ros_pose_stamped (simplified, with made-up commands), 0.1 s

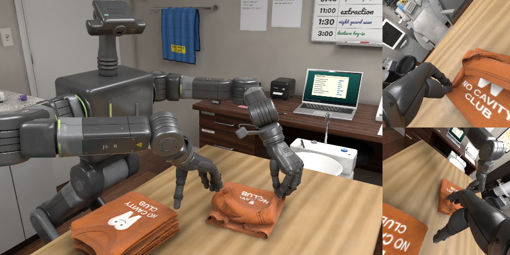R 455 -139 98, -1 0 -100, 12 99 0, 96, tips 15 -12 123, 21 106 124, 4 106 125, -12 107 122, -27 101 104. L 600 73 46, -7 2 -100, -95 30 7, 0, tips 16 -39 125, 22 -51 126, 8 -50 127, -13 -47 122, -27 -49 109. Base. Camera 882 -752 543, -54 77 -34, 82 57 -2
right_pose: {position: {x: 0.4551, y: -0.1391, z: 0.0977}, orientation: {x: -0.061, y: -0.998, z: 0.002, w: 0.003}}
right_gripper: {position: 0.0960}
right_thumb: {thumb_x: 0.0147, thumb_y: -0.0124, thumb_z: 0.1229}
right_index: {index_x: 0.0214, index_y: 0.1060, index_z: 0.1241}
right_middle: {middle_x: 0.0038, middle_y: 0.1063, middle_z: 0.1253}
right_ring: {ring_x: -0.0124, ring_y: 0.1070, ring_z: 0.1216}
right_little: {little_x: -0.0273, little_y: 0.1011, little_z: 0.1039}
left_pose: {position: {x: 0.6000, y: 0.0728, z: 0.0464}, orientation: {x: 0.591, y: -0.806, z: -0.028, w: 0.021}}
left_gripper: {position: 0.0000}
left_thumb: {thumb_x: 0.0165, thumb_y: -0.0392, thumb_z: 0.1255}
left_index: {index_x: 0.0222, index_y: -0.0506, index_z: 0.1258}
left_middle: {middle_x: 0.0079, middle_y: -0.0500, middle_z: 0.1266}
left_ring: {ring_x: -0.0126, ring_y: -0.0474, ring_z: 0.1220}
left_little: {little_x: -0.0273, little_y: -0.0491, little_z: 0.1095}
base: {forward: 0.0000, left: 0.0000, turn_left: 0.000}

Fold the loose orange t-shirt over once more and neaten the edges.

right_pose: {position: {x: 0.4773, y: -0.1511, z: 0.0904}, orientation: {x: -0.004, y: -1.000, z: 0.012, w: 0.002}}
right_thumb: {thumb_x: 0.0148, thumb_y: -0.0124, thumb_z: 0.1231}
right_ring: {ring_x: -0.0120, ring_y: 0.1068, ring_z: 0.1212}
right_little: {little_x: -0.0286, little_y: 0.1048, little_z: 0.1025}
left_pose: {position: {x: 0.6001, y: 0.0730, z: 0.0465}, orientation: {x: 0.590, y: -0.806, z: -0.028, w: 0.021}}
left_gripper: {position: 0.0004}
left_thumb: {thumb_x: 0.0201, thumb_y: -0.0791, thumb_z: 0.1035}
left_index: {index_x: 0.0181, index_y: -0.0276, index_z: 0.1139}
left_middle: {middle_x: 0.0047, middle_y: -0.0378, middle_z: 0.1200}
left_ring: {ring_x: -0.0126, ring_y: -0.0473, ring_z: 0.1221}
left_little: {little_x: -0.0280, little_y: -0.0492, little_z: 0.1094}
